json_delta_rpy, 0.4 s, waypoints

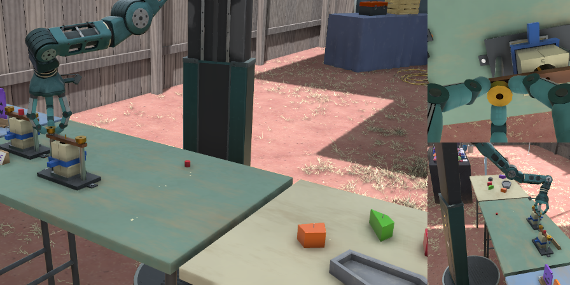R 462 -284 135, 0 0 -100, 82 57 0, 25, tips 0 -19 152, 19 11 152, -19 11 152. Base. Camera 1579 559 555, -90 -30 -32, -33 95 2

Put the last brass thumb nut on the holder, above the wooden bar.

{"arm": {"position": {"x": 1.2, "y": -0.6, "z": -1.1}, "grip": 0.26, "thumb": {"thumb_x": 0.0, "thumb_y": -7.2, "thumb_z": 0.1}, "index": {"index_x": 5.5, "index_y": 3.3, "index_z": 0.1}, "middle": {"middle_x": -4.8, "middle_y": 2.7, "middle_z": 0.0}}, "base": {"forward": 0.1, "left": 0.0, "turn_left": 0.0}}
